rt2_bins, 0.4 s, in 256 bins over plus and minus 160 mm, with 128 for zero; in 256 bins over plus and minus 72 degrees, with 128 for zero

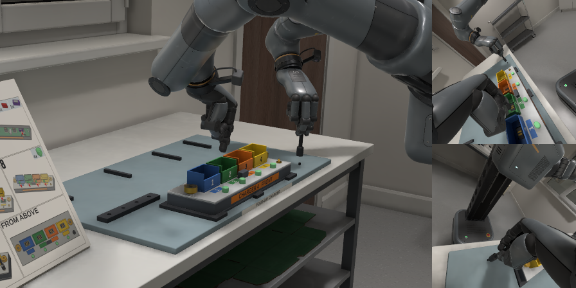R 433 -198 97, 0 1 -100, -72 70 1, 0, tips 17 39 123, 24 54 124, 6 54 124, -13 40 63. L 477 118 121, 0 0 -100, -9 100 0, 0, tips 24 -44 81, 23 -47 124, 6 -44 75, -13 -40 67. Base. Camera -139 1297 476, 45 -85 -26, -88 -48 4

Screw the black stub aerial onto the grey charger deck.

0 129 150 158 128 128 168 254 128 128 128 128 128 128 128 128 128 128 128 126 128 128 128 128 128 128 255 128 128 128 128 128 128 128 128 128 128 128 128 128 128 128
